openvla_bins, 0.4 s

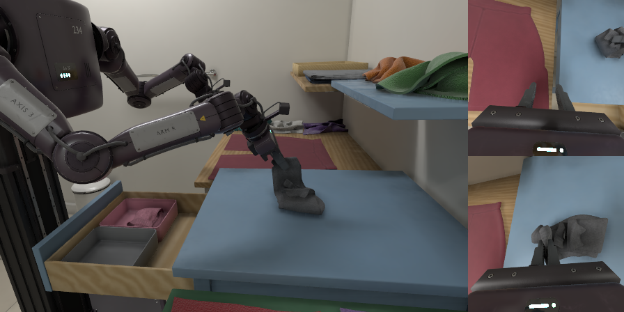R 136 21 777, 59 66 46, 5 54 -84, 6. L -17 -89 1015, 55 83 9, -14 20 -97, 40. Base. Camera 510, -4 -94 -33

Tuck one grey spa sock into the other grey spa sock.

131 129 100 160 150 136 9 128 128 128 128 128 128 92 128 128 128
